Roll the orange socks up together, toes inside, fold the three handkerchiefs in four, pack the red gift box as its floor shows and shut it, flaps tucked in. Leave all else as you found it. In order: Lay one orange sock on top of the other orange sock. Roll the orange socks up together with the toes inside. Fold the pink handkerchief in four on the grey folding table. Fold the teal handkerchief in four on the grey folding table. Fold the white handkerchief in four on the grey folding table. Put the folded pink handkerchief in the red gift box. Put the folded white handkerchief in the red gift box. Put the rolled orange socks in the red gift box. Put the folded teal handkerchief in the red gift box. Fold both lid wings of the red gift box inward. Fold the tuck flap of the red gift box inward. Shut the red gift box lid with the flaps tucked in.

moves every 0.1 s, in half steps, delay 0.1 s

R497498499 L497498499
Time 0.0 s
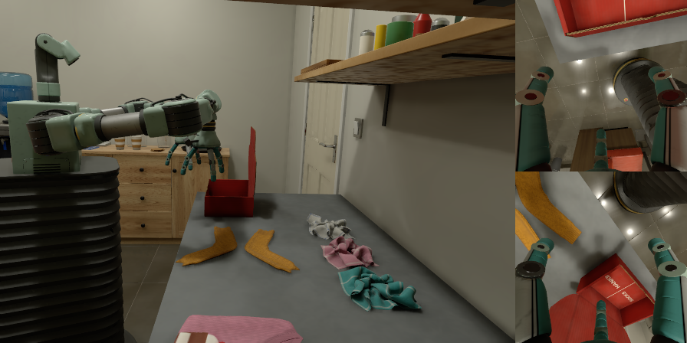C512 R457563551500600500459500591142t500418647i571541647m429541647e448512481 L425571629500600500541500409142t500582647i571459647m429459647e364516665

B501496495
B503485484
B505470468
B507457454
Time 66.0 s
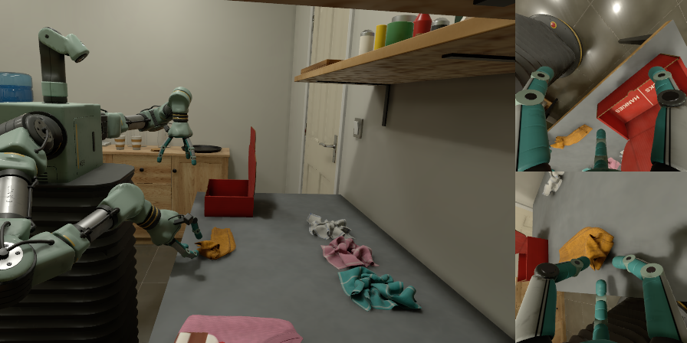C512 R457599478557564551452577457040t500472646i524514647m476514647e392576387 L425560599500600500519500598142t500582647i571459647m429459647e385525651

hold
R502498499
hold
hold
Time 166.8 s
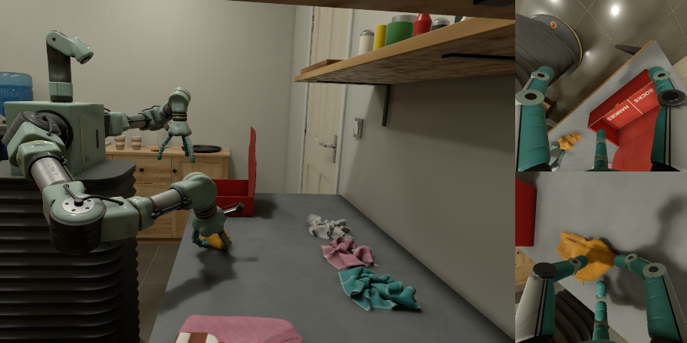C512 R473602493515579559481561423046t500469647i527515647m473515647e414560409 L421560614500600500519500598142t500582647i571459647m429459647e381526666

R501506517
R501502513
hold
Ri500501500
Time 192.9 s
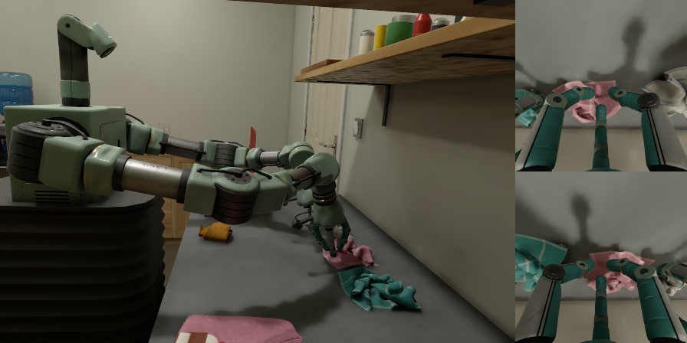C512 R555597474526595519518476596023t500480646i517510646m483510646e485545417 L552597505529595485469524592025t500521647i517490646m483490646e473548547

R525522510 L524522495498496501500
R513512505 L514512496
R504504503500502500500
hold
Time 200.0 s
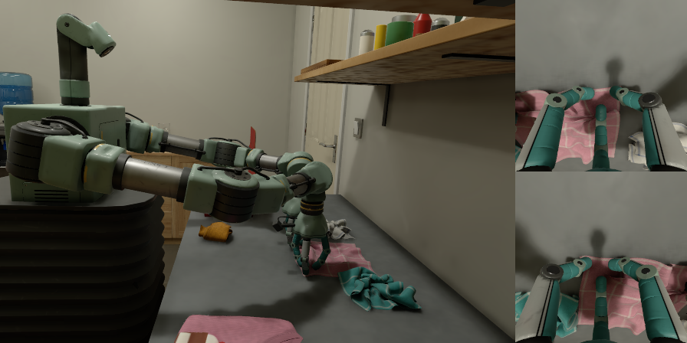C512 R536606467501600500535499594028t500475648i518511646m482510647e485545417 L533606508500600500452500588026t500524647i517490646m483490646e474546547

Rt500496501 L496502502t500504501
Rt500497501
Lt500503501
Rt500498501 Lt500502501
Rt500507499i496498500m504497500 Lt500495500i496502500m504502500
Rt500508499 Lt500494499
Rt500508499i496498500m504497500 L497502499t500494499i496503500m504503500
R497504499t500507499i496497500m505497500 Lt500494499i496503500m504503500
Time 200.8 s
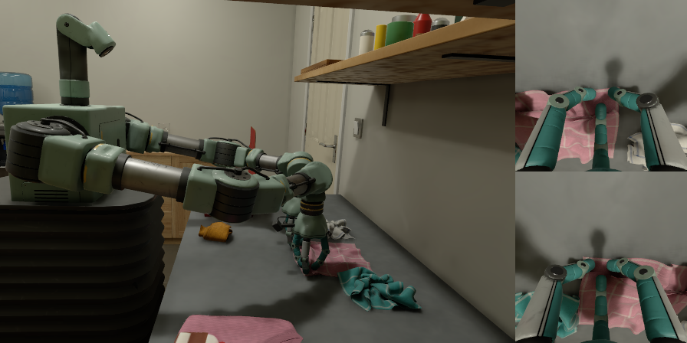C512 R536606467501600500535500594021t500481647i516509646m485509647e485545417 L533606509500600500452500588021t500520647i515491647m485491647e474546547

Rt500506500i496497500 Lt500495500i496503500m504503500
Rt500505500i496497500m505498500 L497502499t500496500i496502500m504502500
Rt500505500i496498500m505498500 Lt500495500i495502500m505502500
Rt500506500i496498500m505497500 Lt500495500i495502500m505502500
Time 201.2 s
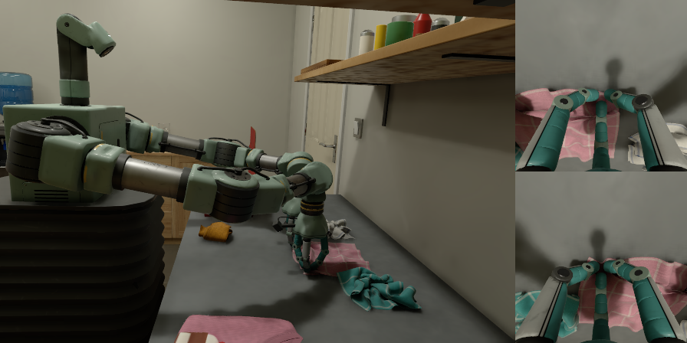C512 R536606467501600500535499594009t500488647i511506647m489506647e485545417 L533606508500600500452500588010t500514647i511494647m489494647e474546547

Rt500506500i496498500m505497500 L497504499t500495500i495503500m505503500
R496506500t500506500i496497500m505497500 Lt500495500i497502499m505503499
R496506500t500507499i495497500m505497500 L498504501t500495500i499500499m505503499
Rt500501499i495496500m505497500 Lt500494499m505503499
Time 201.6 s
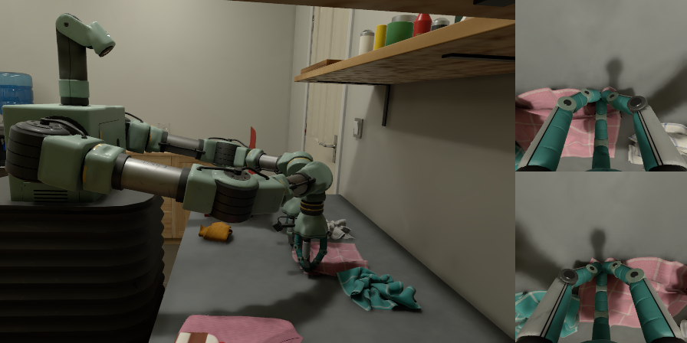C512 R536606467501600500535499594000t500493648i507505648m494504647e485545417 L532606508500600500452500588001t500509647i509495647m494497647e474546547

R496506502i494496499m506496499 Lt500499499m505503499
R496506500t500507497i494496497m505497497 Lt500498499i497503499m502501499
R495504498t500513494i489494492m511494492 Lt500493496i491506495m508505494
Rt500518491i483491487m517491487 L497502499t500487494i485509491m514508490
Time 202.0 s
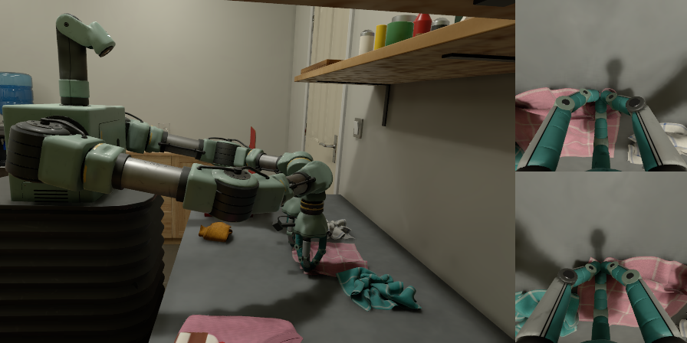C512 R536606467501600500535499594000t500491648i506503649m495502648e485545417 L533606508500600500452500588000t500508647i510494647m496497647e474546547

Rt500518490i481489486m519489486 Lt500484492i482511488m517510488
Ri482489487m519489487 Lt500485492m517510488
R496504500 Li482511488
hold
hold
hold
L497504499
hold
hold
L497502499
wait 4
R493498499 L496498500
R489492496501496502500 L493492499502504499500
R484482494501494502500 L487480500502506499500
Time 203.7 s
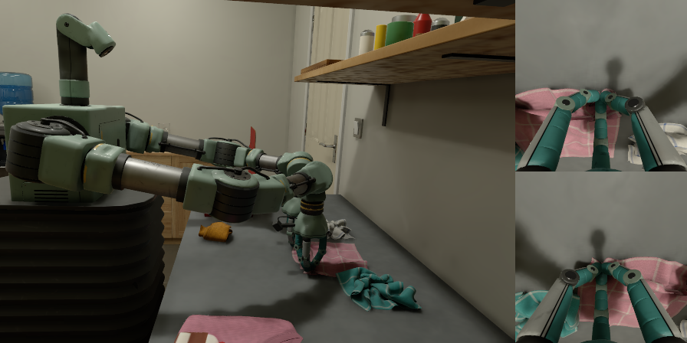C512 R536606467501600500535499594000t500494648i505504648m495503647e485545417 L533606508500600500452500588000t500507647i509494647m496497647e474546547

R479472492501492502500 L482470500502508499500
R475462490500490500500 L477458498499510498500
R473456489500490500500 L474454497500510500500
R470454488500490500500 L471454496500510500500
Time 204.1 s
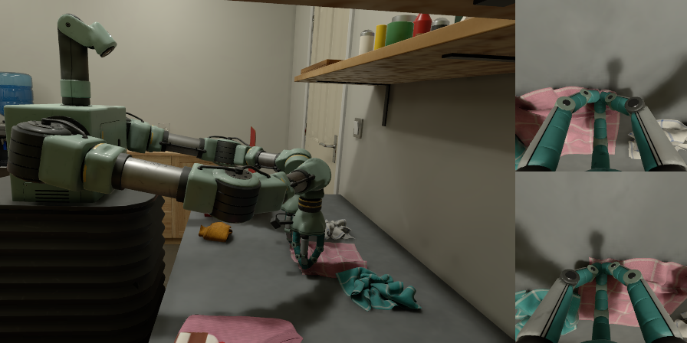C512 R534603466500600501532499595000t500495648i506504648m495504648e486543414 L531603508500600500455500589000t500506647i508494647m497496646e473544550

R470454488500490500500t500506496i492495495m508495495 L471454496500510500500
R468456488500490500500 L471454496500510500500
R468454488500492500500t500508495i491494494m509494494 L469454495500510500500
R468456488498492501500t500510494i488492492m512492492 L469454495500508500500
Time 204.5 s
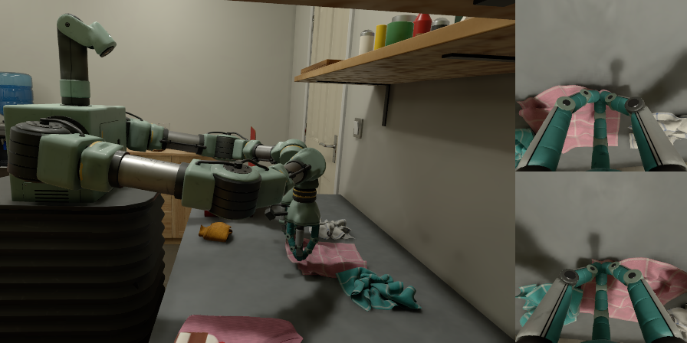C512 R529596465500600501526499596000t500493648i506504648m494504648e486540408 L527596508500600500460500592000t500506647i508494647m497496646e473540554

R468454488498492501500t500506497i493496496m507496496 L469454495500508500500
R468454488500492500500t500505498i494496497m506497497 L468456493
R468456488t500505497 L469456490501506502500
R471458489500496500500t500505497i494496496 L469460490501506502500
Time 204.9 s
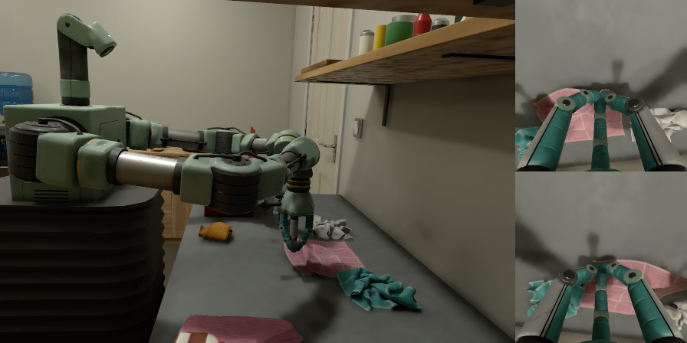C512 R525590463500600500522500598000t500493648i506504648m494504648e486536404 L522590507501600500464500593000t500506647i508494647m497496646e472536556

R473462490500496500500i495496496 L472464491
R477468493i494496496 L475468494500504500500
R481476493m506497496 L480474494
R487482495
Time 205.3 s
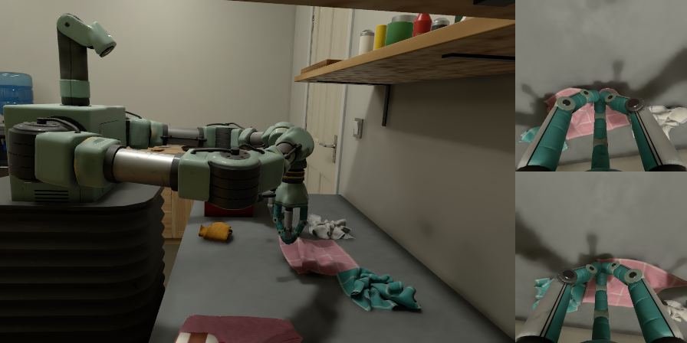C512 R521585462500600500520500598000t500493647i507504647m494504648e486533400 L518585506500600501466499594000t500506647i508494647m497496646e472533558

hold
hold
Rm506497497
hold
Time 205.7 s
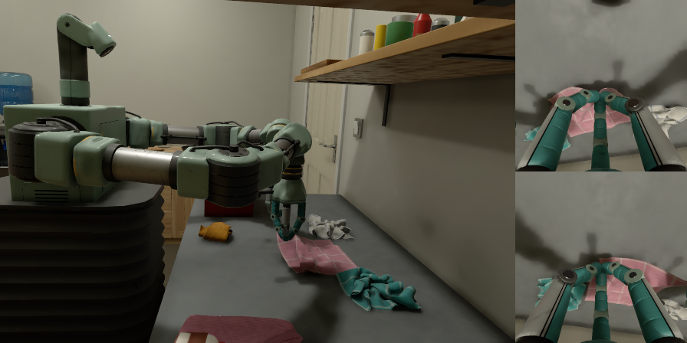C512 R520582461500600500520500598000t500493647i507504647m494504647e486531399 L517582505500600500467500594000t500506647i508494647m497496646e471532558

Ri495496497
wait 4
R499500503 L498498501
Rm506498497
hold
Rt500504498
hold
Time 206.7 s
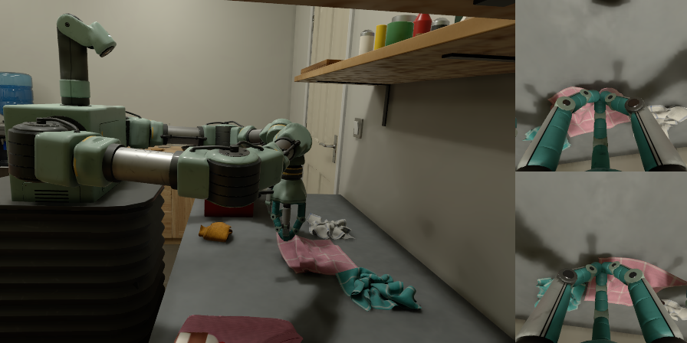C512 R520582461500600500520500598000t500493647i507504647m494504647e486532400 L517582505500600500467500594000t500506647i508494647m497496646e471532559

hold
R503500501t500502498i497497497m503499497
R507502506500504500500t500492499i506502499m494504499
R511508510500508500500t500483500i515508500m485510500
R516512515500512500500t500480500i518510500m482511501
R520516519500514500500i513508500
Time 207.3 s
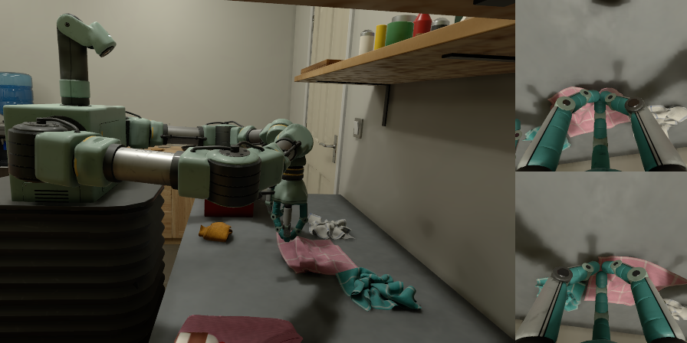C512 R521583462500600500521500598011t500485647i512506646m489507646e486532401 L517582505500600500467500594000t500506647i508494647m497496646e471532559

R523520520500516500500m493503500
R524522522500518500500t500499500
R523526520500518500500
R522528518500520500500
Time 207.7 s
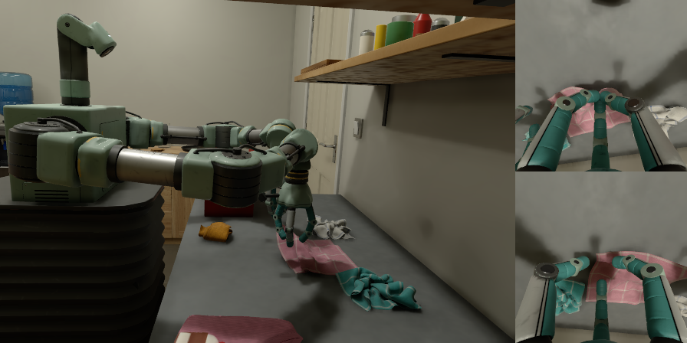C512 R524586465500600500529500596040t500471647i524513646m476515647e487534406 L517582505500600500467500594000t500506647i508494647m497496646e471532559

R520532515500520500500
R519534511500522500500t500501500i499500500m501499500
R516536506499522498500
R515538504499522498500
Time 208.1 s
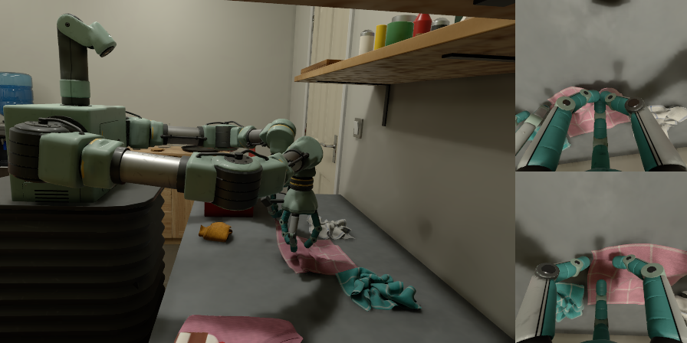C512 R528591468499600500539500592040t500472647i524514646m476514647e487537411 L517582505500600500467500594000t500506647i508494647m497496646e471532559

R513538500499520498500
R511536499500520500500
R506534499502518499500
R504528500502514499500
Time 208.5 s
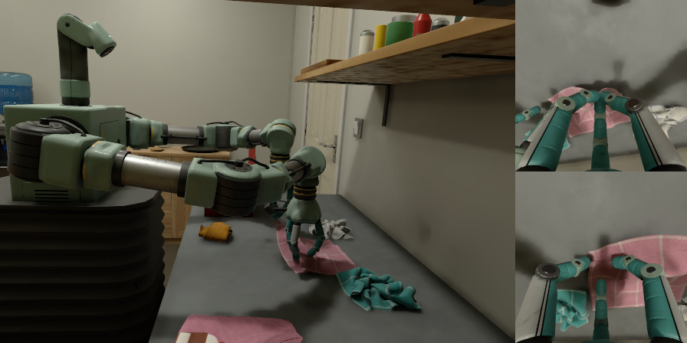C512 R531598468499600500549501587038t500473647i524514646m477514647e486541414 L517582505500600500467500594000t500506647i508494647m497496646e471532559

R502522499500510500500
R500514500500506500500
hold
hold
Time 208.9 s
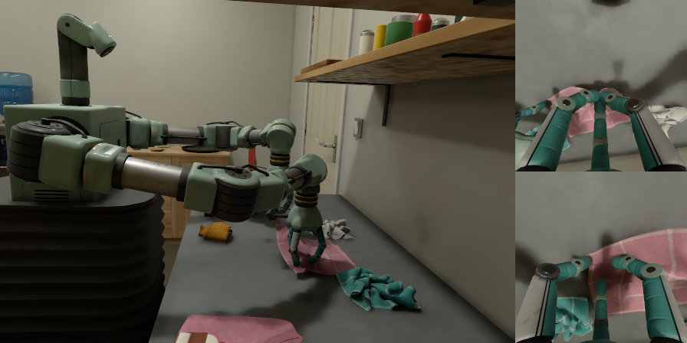C512 R532602469499600500555500584038t500473647i524514646m477514647e486544415 L517582505500600500467500594000t500506647i508494647m497496646e471532559

hold
hold
R496496497500494500500
R495496498500488500500
R492496497500478500500
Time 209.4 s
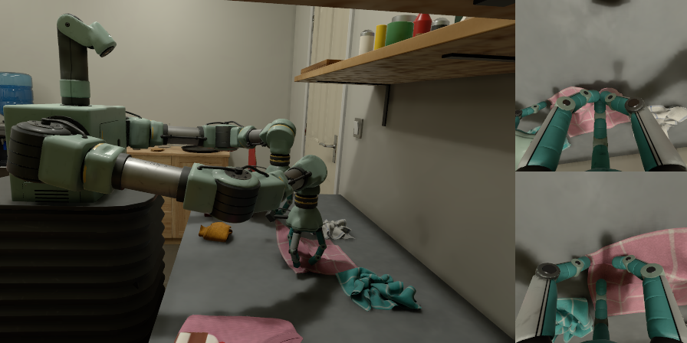C512 R532602469499600500554500584038t500473647i524514646m477514647e486544415 L517582505500600500467500594000t500506647i508494647m497496646e471532559

R490496498499468498500
R490498498499460498500
R488498499500456500500
R488498499500452500500
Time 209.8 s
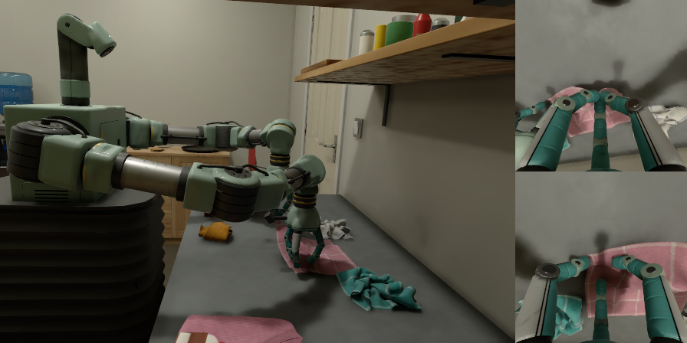C512 R531602468500600500540500592038t500473647i524514646m477514647e486543414 L517582505500600500467500594000t500506647i508494647m497496646e471532559

R487496500502452499500
R488496497502450499500
R486498498500450500500
R488498497500450500500
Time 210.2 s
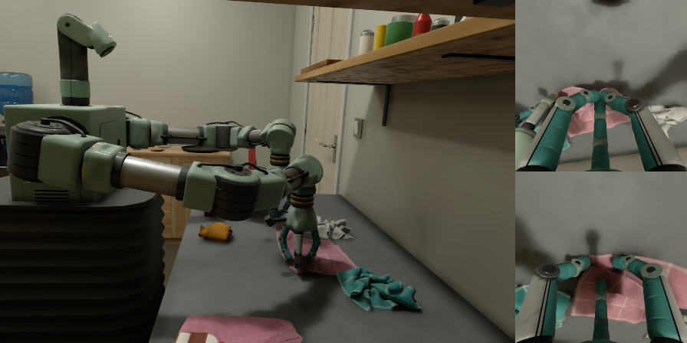C512 R529602469500600500515500599038t500473647i524514646m477514647e486542413 L517582505500600500467500594000t500506647i508494647m497496646e471532559

R488498499500450500500
R488496499500450500500
R487496500500450500500
R486496498500452500500
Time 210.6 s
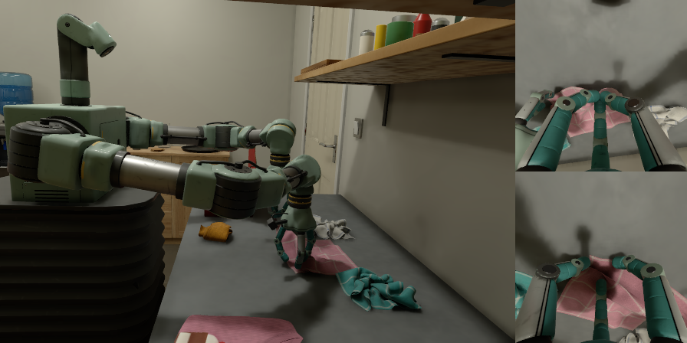C512 R528602468500600500491500600038t500473647i524514646m477514647e486541411 L517582505500600500467500594000t500506647i508494647m497496646e471532559

R486498498500452500500
R488498497500450500500
R488498499500450500500
R488498499500450500500
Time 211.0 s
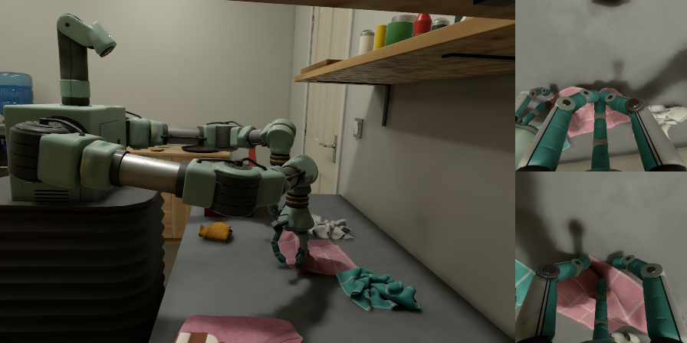C512 R526602468500600500465500594038t500473647i524514646m477514647e486540410 L517582505500600500467500594000t500506647i508494647m497496646e471532559

R488496499500452500500
R488496499500454500500
R488496497500458500500e499504498
R490498498500464500500e499502498
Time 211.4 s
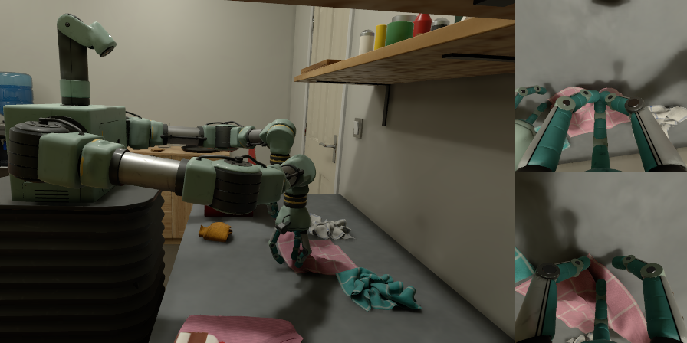C512 R525602468500600500440500580038t500473647i524514646m477514647e486538409 L517582505500600500467500594000t500506647i508494647m497496646e471532559

R490498498500472500500e500502500
Re499504503
hold
hold
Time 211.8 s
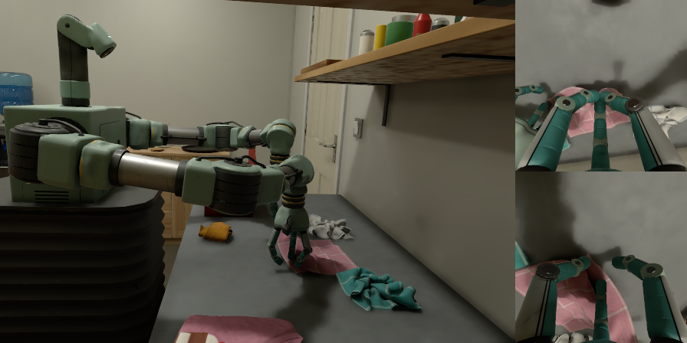C512 R524602468500600500429500571038t500473647i524514646m477514647e486538408 L517582505500600500467500594000t500506647i508494647m497496646e471532559

R497498499500498500500
hold
hold
hold
R497498499
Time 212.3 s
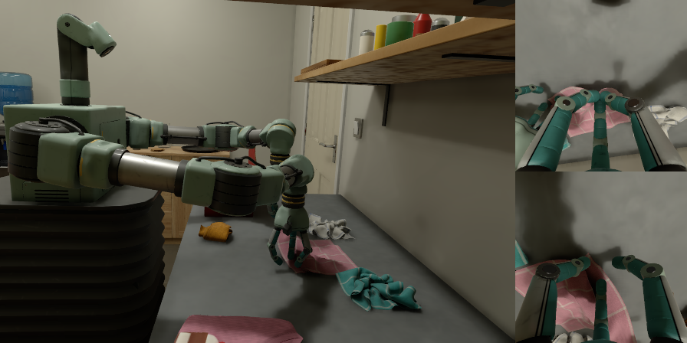C512 R524602468500600500428500569038t500473647i524514646m477514647e486539408 L517582505500600500467500594000t500506647i508494647m497496646e471532559

R497500499
R498504501
R498506501
R498508501
R497508499
R497508499
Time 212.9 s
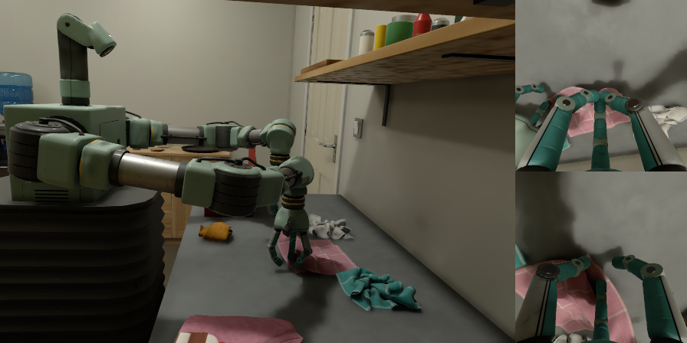C512 R524603468500600500428500569038t500473647i524514646m477514647e486539409 L517582505500600500467500594000t500506647i508494647m497496646e471532559

R497508499502500499500
R497506499
R497504499
hold
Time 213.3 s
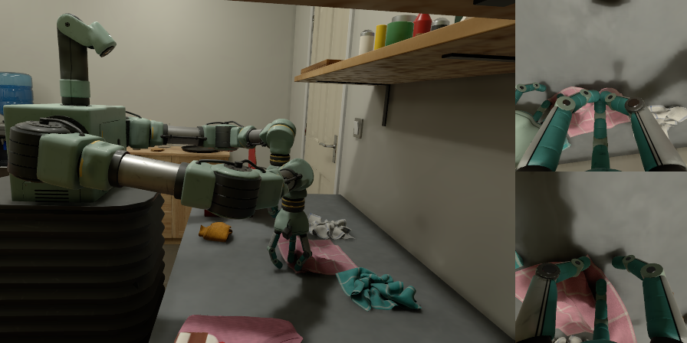C512 R524605468500600500428500569038t500473647i524514646m477514647e486541409 L517582505500600500467500594000t500506647i508494647m497496646e471532559

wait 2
R497498499
R497500499
R497502499
R497504499
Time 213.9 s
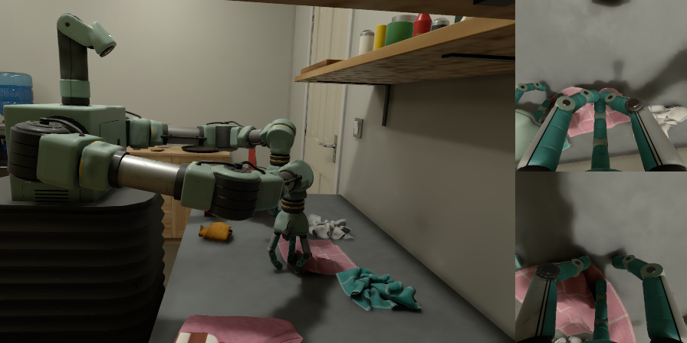C512 R524606468500600500428500569038t500473647i524514646m477514647e486541408 L517582505500600500467500594000t500506647i508494647m497496646e471532559

R497506499
R497506499
R497506499
R497506499
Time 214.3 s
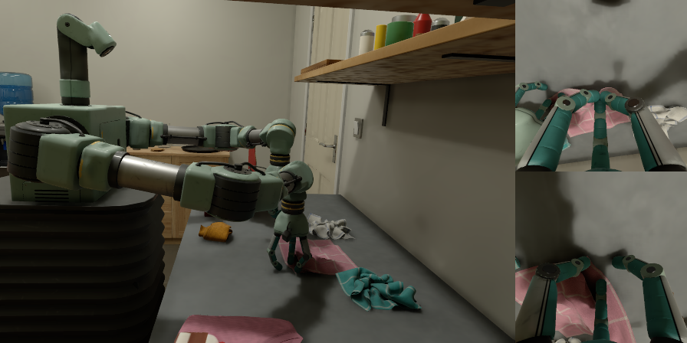C512 R524606469500600501428500569038t500473647i524514646m477514647e486542408 L517582505500600500467500594000t500506647i508494647m497496646e471532559

hold
Rm499500500
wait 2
Rt500504500i496498500m503497500
R497504499
Rt500505500
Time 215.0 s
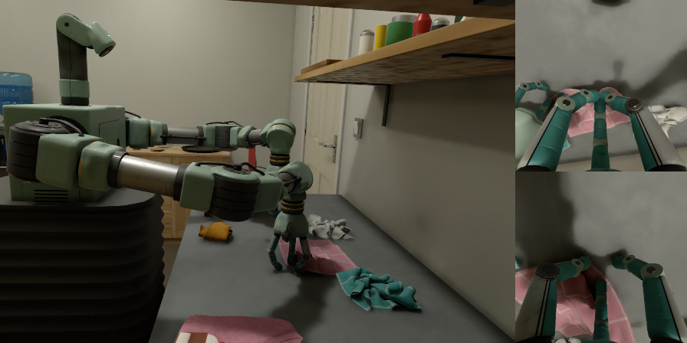C512 R524606468501600501428500570037t500473646i523514646m477514646e486542409 L517582505500600500467500594000t500506647i508494647m497496646e471532558

Rt500505500i496498500m504498500
R496502500t500505500i496498500m504498500
Rt500499500i496498500m504498500
Rt500498500i496497500m504497500
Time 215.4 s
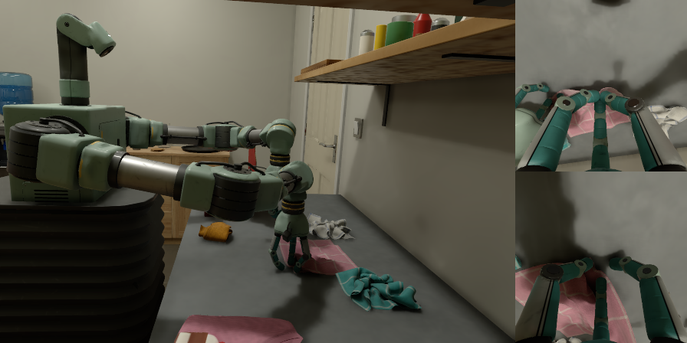C512 R524606468501600500428500570029t500477647i519511646m480512646e486542409 L517582505500600500467500594000t500506647i508494647m497496646e471532558

Ri496497500m504497500
Ri496497500m504498500
Ri496498500m505498500
R496504495i496498500m505498500
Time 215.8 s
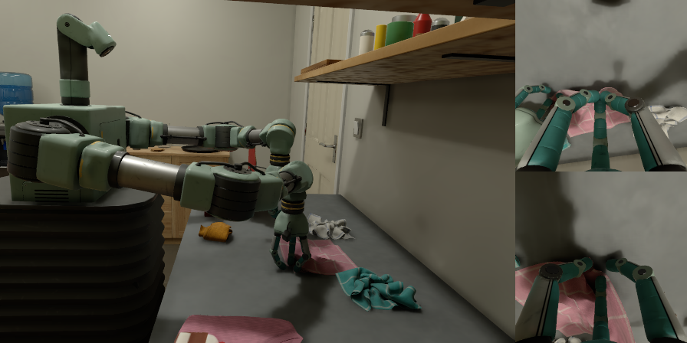C512 R524606469501600501428500569023t500476647i514508647m483509647e486542409 L517582506500600500467500594000t500507647i508494647m497496646e471532559

Ri496498500m501500500
Ri496497500
Ri495497500
Ri495497500
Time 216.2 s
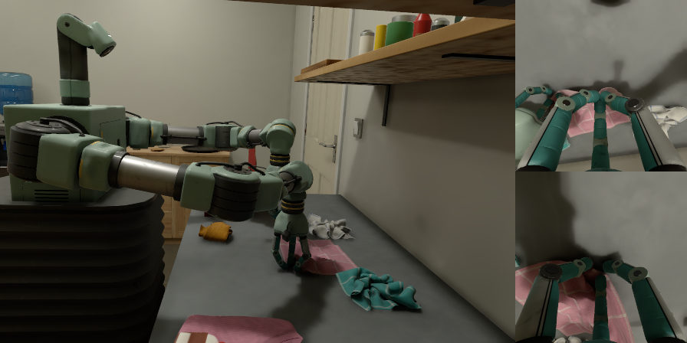C512 R524606469501600501428500569019t500476647i510506647m484509647e486542409 L517582505500600500467500594000t500507647i508494647m497496646e471532559

R496502495i495497500
Ri495497500
R498504496i495497500
Rt500503499i496498497m504498498
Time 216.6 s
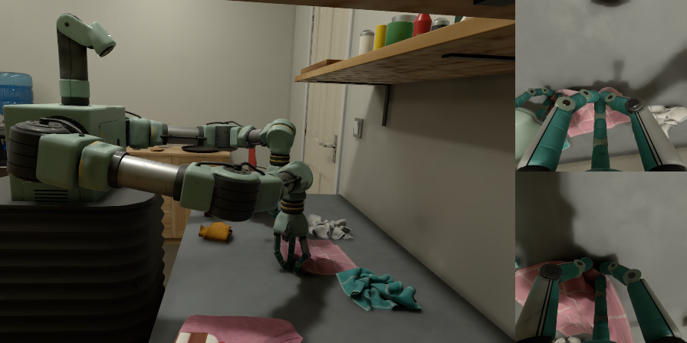C512 R523606469500600501428500569016t500476647i505503647m484509647e486542408 L517582505500600500467500594000t500507647i508494647m497496646e471532559

R501504497t500508497i490494493m510494495
R499502498t500513495i486492489m515491492
Rt500512495i487492490m514492492
R496498500i489496493
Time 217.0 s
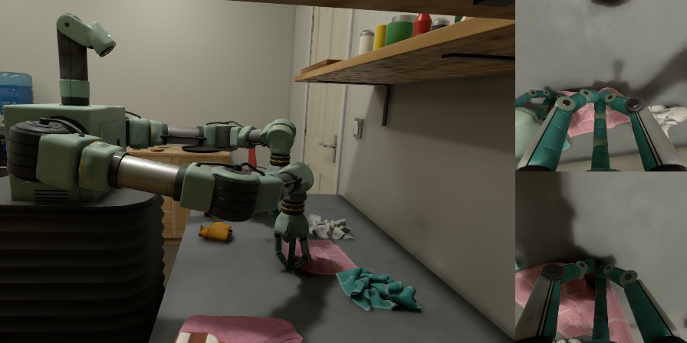C512 R524607468500600500428500570006t500481645i499499644m489506645e486542409 L517582505500600500467500594000t500507647i508494647m497496646e471532558

R497500499m511493494
R497502499
R497504499
R497506499t500507497
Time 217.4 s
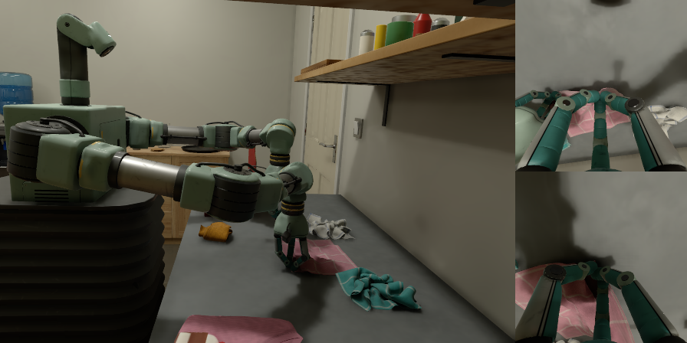C512 R524607469500600500428500569005t500485643i494495640m494507644e486542409 L517582505500600500467500594000t500507647i508494647m497496646e471532559

R497504499
Ri494498496
Rt500506498i498500500m507492494
hold
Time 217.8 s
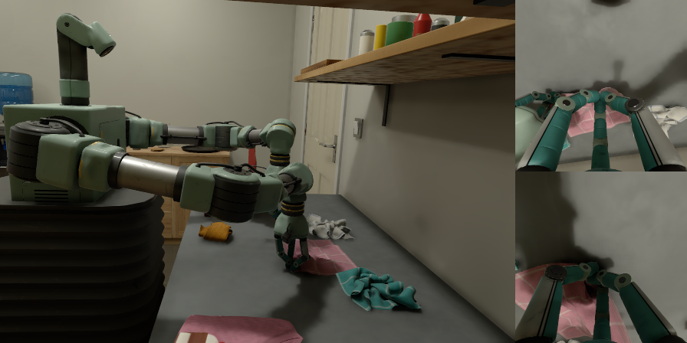C512 R524607468501600500428500570006t500487642i488492636m497505643e486542409 L517582505500600500467500594000t500507647i508494647m497496646e471532559

hold
Ri500501501
Rt500505498m506493495
hold
R496504500t500505499i500501502
Rm506494496
hold
R496502500t500506498m507493495
Ri501501501m507493495
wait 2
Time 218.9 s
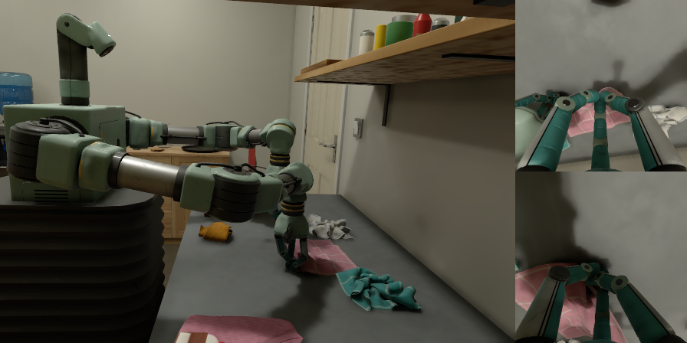C512 R524607468501600500428500570005t500490643i485491635m499504642e486542409 L517582505500600500467500594000t500507647i508494647m497496646e471532559

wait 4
R495494498500504500500
R494492496499508503500
R493482494499512503500
R494472492499518503500
R492462488500522500500t500506497
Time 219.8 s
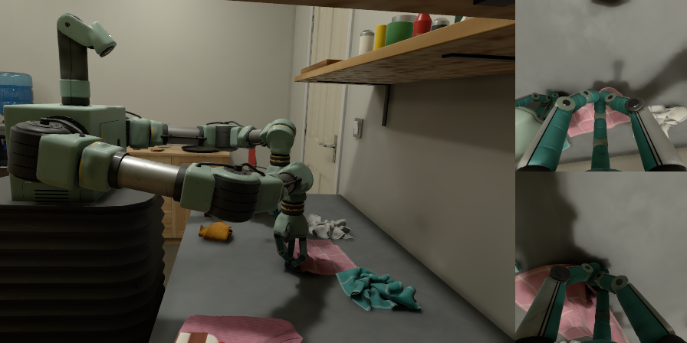C512 R523607468500600500430500572005t500491643i485491635m500504642e486542408 L517582505500600500467500594000t500507647i508494647m497496646e471532559

R491456485500524500500
R490454483500526500500m506493495
R491454482500526500500t500497504i516509512m494500505
R494464487500520500500t500498504m495499505
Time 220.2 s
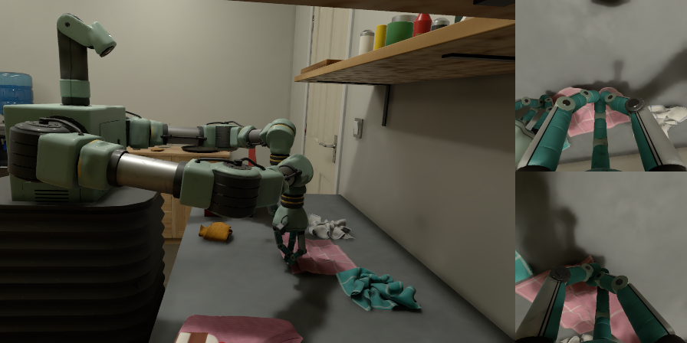C512 R522601466500600500439500580005t500491643i484491635m500504642e486539406 L517582505500600500467500594000t500507647i508494647m497496646e471532559

Rt500500503i518511511m497498504
R496490495t500505500
Rt500507499m501495499
Ri512506507
